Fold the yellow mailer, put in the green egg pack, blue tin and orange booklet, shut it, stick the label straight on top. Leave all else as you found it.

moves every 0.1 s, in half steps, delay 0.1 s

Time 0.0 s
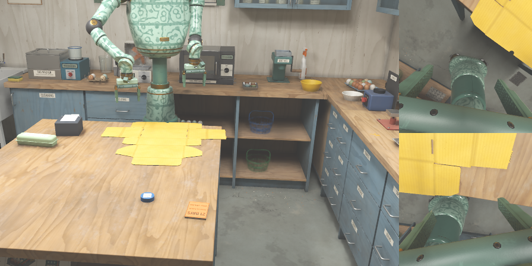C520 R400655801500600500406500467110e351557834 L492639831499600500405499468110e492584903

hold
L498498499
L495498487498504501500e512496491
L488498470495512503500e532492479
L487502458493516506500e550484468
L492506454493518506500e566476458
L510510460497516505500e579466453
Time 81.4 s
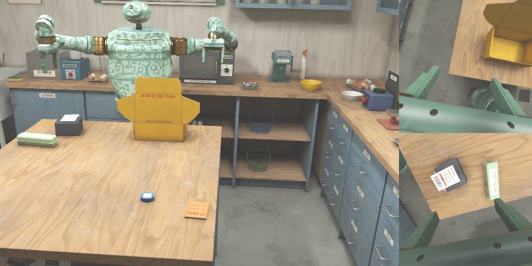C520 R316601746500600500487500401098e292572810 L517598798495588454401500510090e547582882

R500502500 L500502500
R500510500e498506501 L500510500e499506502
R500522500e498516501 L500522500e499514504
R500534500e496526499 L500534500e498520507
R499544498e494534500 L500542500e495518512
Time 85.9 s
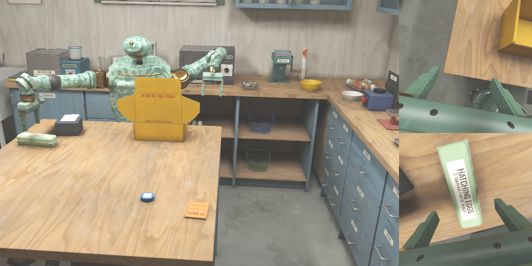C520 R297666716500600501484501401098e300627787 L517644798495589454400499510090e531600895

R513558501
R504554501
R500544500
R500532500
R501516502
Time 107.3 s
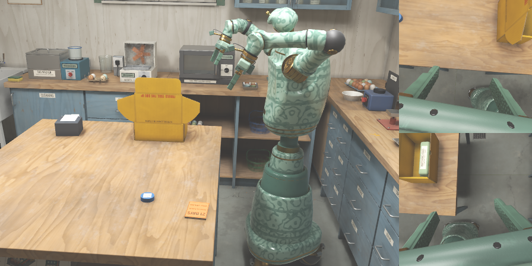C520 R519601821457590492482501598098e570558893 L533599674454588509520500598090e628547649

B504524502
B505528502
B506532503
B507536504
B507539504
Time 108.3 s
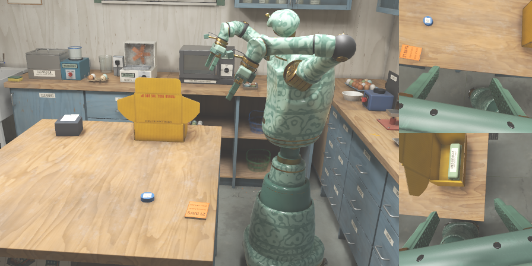C520 R510601779457590491480500598098e560558854 L529599631454588508518500598090e624547611

B510556505
B510557506
B510559506
B511561506
B511561506
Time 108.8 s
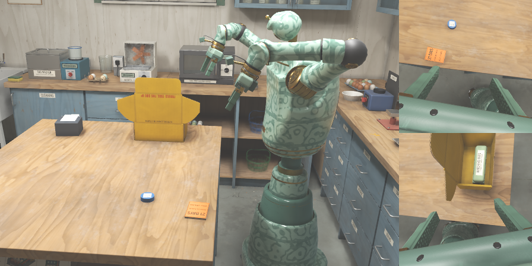C520 R505601745457590490478500597098e553558822 L526599599454588507516500599090e622547581

B511562506
B511563506
B511563506
B511563506
B511562506
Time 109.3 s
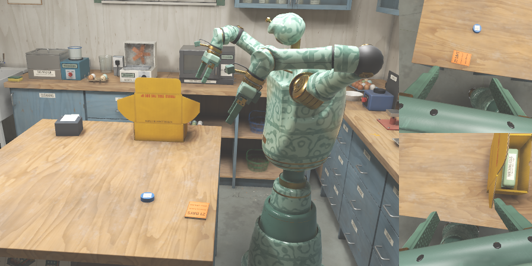C520 R500601712458590489476500597098e546558787 L524599566454588506514500599090e621547547

B511562506
B511561506
B511559506
B511557506
B510556505
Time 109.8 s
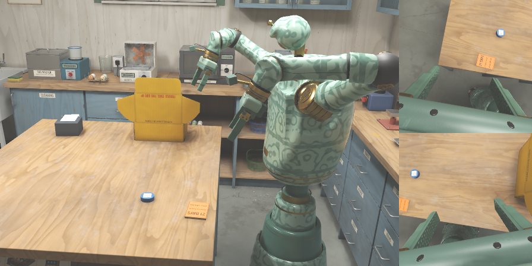C520 R495601676458590488474500596098e540558752 L523599530453588505511500599090e620547514

B509554505
B509552505
B509549505
B508546504
B508543504
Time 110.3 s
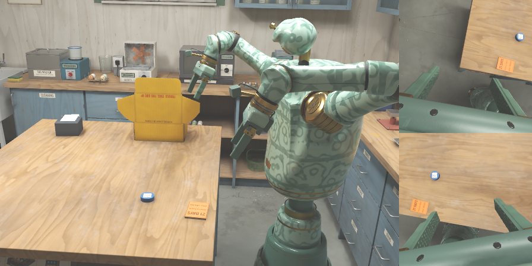C520 R492601642458590487471500596098e535558721 L523599497453588504509500600090e620547485

B507539504
B506536503
B506533503
B506529503
B505524503
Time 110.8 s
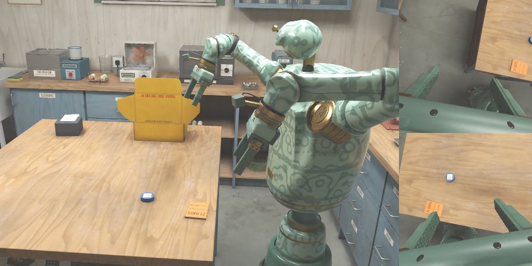C520 R490601620458590487470500595098e532558699 L523599476453588504508500600090e620547464

B504521502
B503517501
B502512501
B501508501
hold
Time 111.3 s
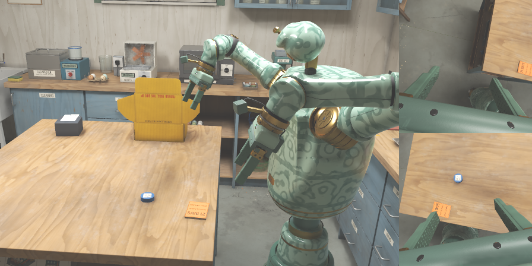C520 R489601610458590487470500595098e531558688 L523600465453588504507500600090e620547454

hold
hold
hold
hold
hold
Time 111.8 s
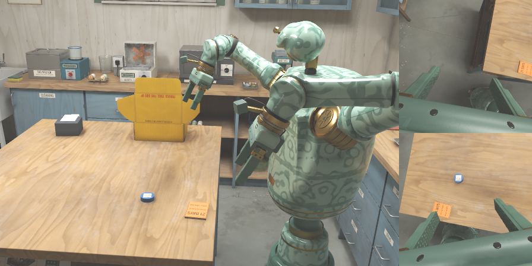C520 R489601610458590486470500595098e531558687 L523599465453588503507500600090e620547453

Le499520488
Le495546472
Le490562463
Le487566464
Le481566468
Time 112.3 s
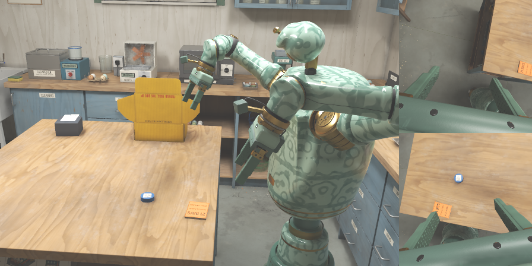C520 R489601610458590486470500595098e531558687 L523599465453588504507500600090e620555448

Le480564472
L500498500e477558477
Le477552481
Le478546485
L500500500e480540489
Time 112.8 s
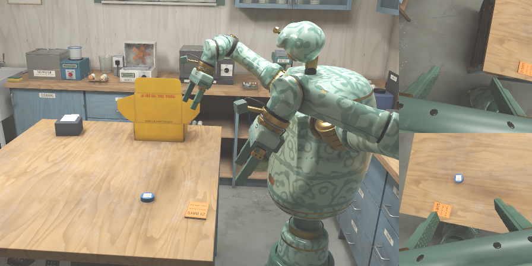C520 R489601610458590486470500595098e531558687 L523599465453588504507500600090e614572441

Le481536491
Le484526494
Le488520495
R493514496502492499486 L498510515498506499516
R474548486503476497500 L486532551493520496500
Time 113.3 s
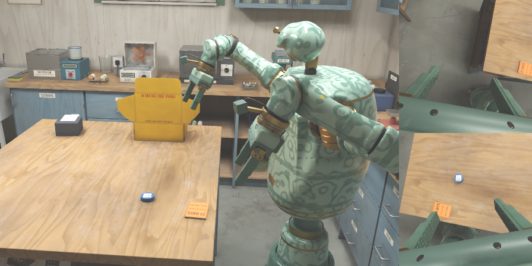C520 R489601609458590486469500595098e531558687 L523599465453588504508500600090e610580439

R455578479505462495500 L478552580492530492500
R446592477507454494500 L474560590492536492500
R448592474507452496500 L474560591490538492500e409532499
R452590475507454496500 L478558590490538492500
R452590475507454496500 L478556590490536492500
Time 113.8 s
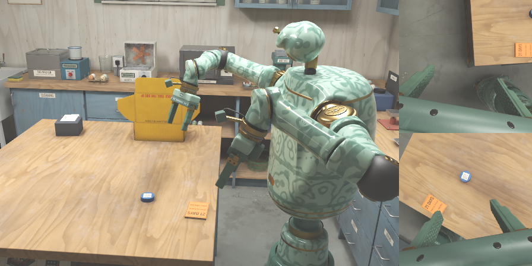C520 R477623603470593478436497577084e522571684 L517614487462592509537507592106e592587437

R450590476505454497500 L478558590491536490500
R448590476505454497500 L476558589492536492500
R449590478507454496500 L478558589492536492500
R451590478507454496500 L480558590490536492500
R453590477507454496500 L478558589490538492500
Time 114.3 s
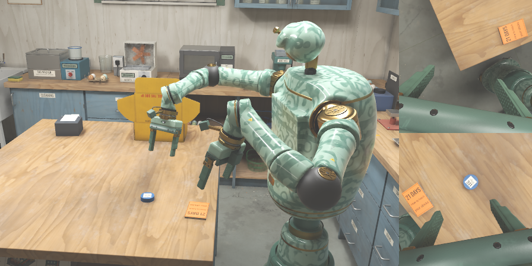C520 R464647597485596475410498543084e512587673 L511630511473596512567510574106e564598445

R451590478505454497500 L478558589492538492500
R449592478507454496500 L478558589492536492500
R458576480506462498500 L478558589490536492500
R479542489504478499500 L477558587490536492500
L479558586492536492500
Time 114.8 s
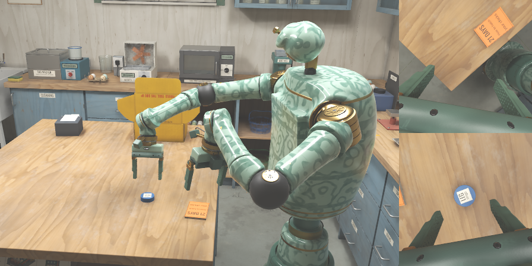C520 R452670591499597477400501506084e506602652 L504646535485598509589509545106e542608463

L480556588492536492500
L479558586492536492500e463542596
L477558585490536492500e471542601
L477558585490536492500
L475558587492536492500
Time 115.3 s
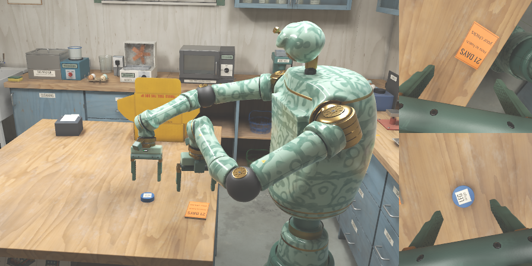C520 R452670591499598478400500505084e506603650 L499661556495600504599504515106e530618489

L482548573494530493500
L491526537498516499500
hold
L499500496
hold
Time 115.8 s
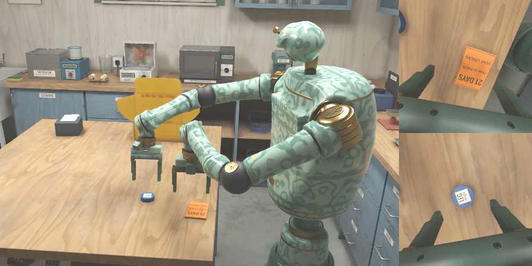C520 R451670591499598478400500505084e506603650 L495671571500600500600500494106e527623507

R501510498 L505510497500502500491
R505538486 L522540488500508500500
R507560478 L532566481500512500500
R505562480e503528472 L529572484500510500500
R502552485 L518560491500506500500
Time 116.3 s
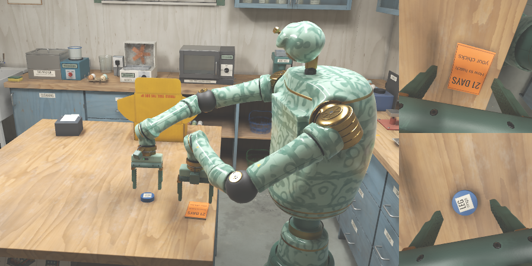C520 R452679588500598478400501505084e506607647 L499681568500600500599500488097e531628504

R502538491 L509542496500504500500
R501522496 L503524497e514518505
R501508498 L502510499
hold
R500500500
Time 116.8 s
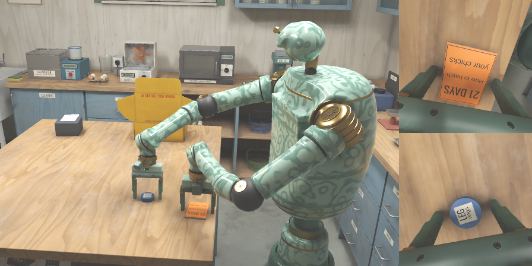C520 R453686586499598478400500505084e507611642 L501688567500600500599500485096e535635504

R500500500500500500464 L500504500500500500474
hold
hold
L500504500499498502500
hold
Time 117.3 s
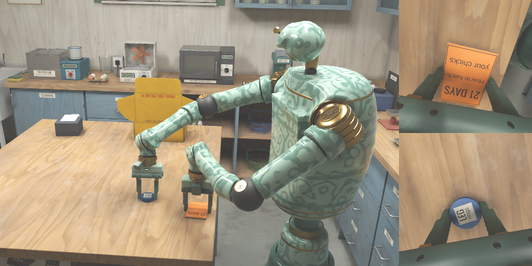C520 R453687586499598478400500505051e507612642 L501688567501600500599499485074e535635504

hold
R500492500 L500498500
R500482500 L500488500
R500464500 L500468500
R506452500500504500500 L503450495
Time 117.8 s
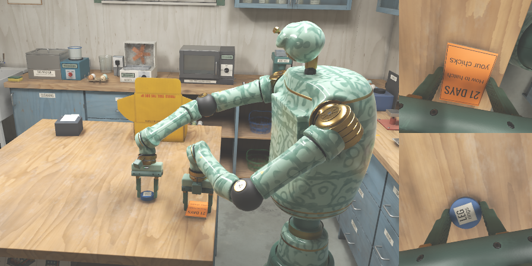C520 R452684586499598478400500505051e507611643 L501687567500600500599500486074e535634504

R536448495500526500500 L516446467500496500500
R570452490500550500500 L527450437500492500500
R588452487500560500500 L533452421499488498500
R590454489499562498500 L536452416499488498500
R590456489499564498500e501446529 L534454417499488498500e521468416
